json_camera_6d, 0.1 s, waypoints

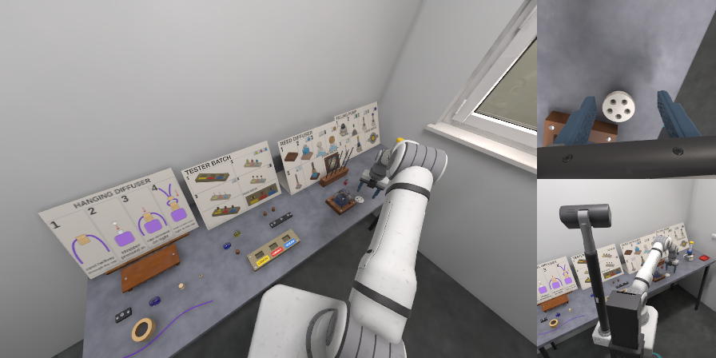R 507 71 928, 0 71 71, 80 43 -43, 66. Base. Camera 766, 0 -70 -71
{"arm": {"position": [0.507, 0.071, 0.928], "rotation": [0.605, -0.563, 0.563, 0.797, 0.426, -0.429], "gripper": 0.066}, "base": [0.000, 0.000, 0.000]}

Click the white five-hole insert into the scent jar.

{"arm": {"position": [0.505, 0.073, 0.928], "rotation": [0.605, -0.562, 0.564, 0.796, 0.426, -0.430], "gripper": 0.066}, "base": [0.000, 0.000, 0.000]}
